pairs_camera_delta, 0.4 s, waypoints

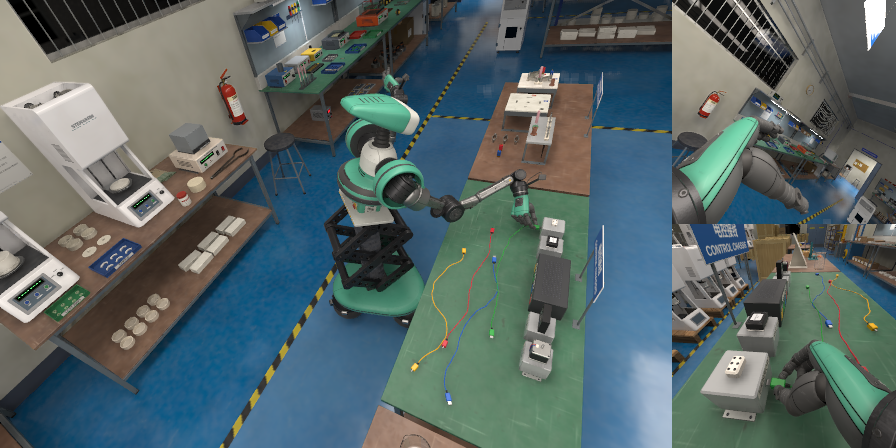R 851 5 1435, 61 77 21, -62 62 -48, 1, tips 15 36 122, 16 59 124, 7 45 63, -10 43 56, -22 42 51. L 327 -794 1782, 50 -61 62, 84 51 -18, 96, tips 15 12 123, 21 -106 124, 4 -106 125, -13 -107 122, -28 -104 102. Base. Camera 1170, -18 -71 -68

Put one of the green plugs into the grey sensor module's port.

R: position x=+7 y=+0 z=-3 rotation rx=+0.1 ry=+0.0 rz=-0.1 grip=-1 thumb thumb_x=+4 thumb_y=+34 thumb_z=-18 index index_x=+8 index_y=-38 index_z=-23 middle middle_x=+0 middle_y=+0 middle_z=+0 ring ring_x=+0 ring_y=-1 ring_z=+0 little little_x=+1 little_y=-1 little_z=+1 | L: position x=+0 y=+0 z=+0 | base forward=+0 left=+0 turn_left=+0.0
